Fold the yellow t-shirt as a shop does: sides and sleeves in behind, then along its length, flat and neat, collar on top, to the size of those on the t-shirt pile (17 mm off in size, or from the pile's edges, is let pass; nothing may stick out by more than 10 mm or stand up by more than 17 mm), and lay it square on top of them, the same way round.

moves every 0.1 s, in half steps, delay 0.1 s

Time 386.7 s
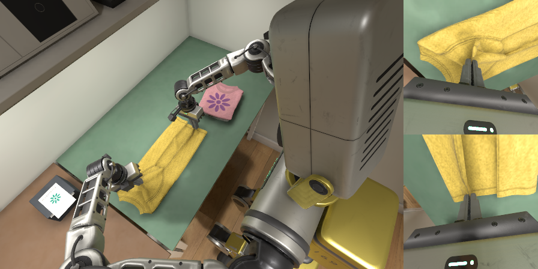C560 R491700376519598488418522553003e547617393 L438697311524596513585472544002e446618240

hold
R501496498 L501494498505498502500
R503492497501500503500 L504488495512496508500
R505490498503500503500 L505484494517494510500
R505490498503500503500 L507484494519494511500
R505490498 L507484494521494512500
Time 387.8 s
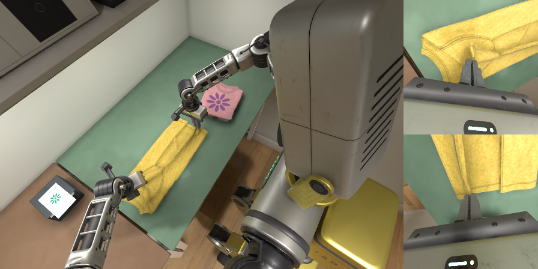C560 R494696375513599491417516554003e552613395 L441690309506591542586475543002e449615217

R509492495503500503500 L512486492519498511500
R509494495503500503500 L510488492519498511500
R506496496503500503500 L510490492517498510500
R506496496503500503500 L510490493516500509500
R503498497501500503500 L506494496
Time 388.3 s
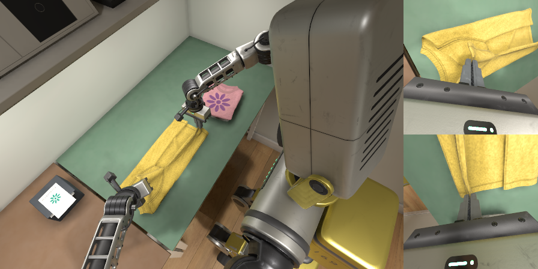C560 R496694373510599494417511554003e555611397 L444686307496582558588476540002e453616207

L503498499504500502500
R500500500
hold
hold
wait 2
R494500504 L492500503
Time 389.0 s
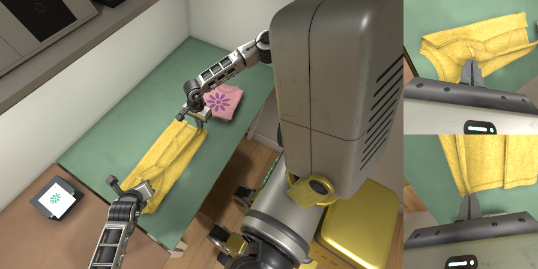C560 R497694373509599494417510554003e555611397 L445686306495580560589476539002e453617206

R488500508499500497500 L483498508501498498500e495494511
R484500510 L479498512503498499500e493494515
R484500510499500497500 L479500512503498499500
R485500513497500497500 L477500512503498499500
R483500512497500497500 L477498512503496499500
